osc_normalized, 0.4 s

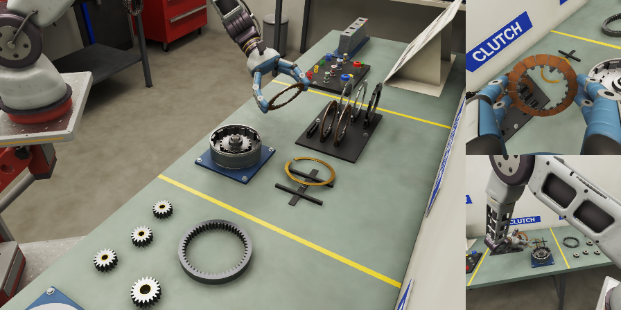R 853 -61 1029, 36 -77 -52, -92 -21 -33, 107, tips 19 -63 147, 18 61 147, -18 61 147, -18 -63 147. Base. Camera 586 -927 1524, 11 78 -62, 99 -15 -1

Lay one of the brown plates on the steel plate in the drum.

[-0.315, -0.114, 0.043, 0.552, 0.007, -0.404, -0.47, 0.000, 0.000, 0.000, 0.000, 0.000, 0.000, 0.000, 0.000, 0.000, 0.000, 0.000, 0.000, 0.000, 0.000, 0.000]
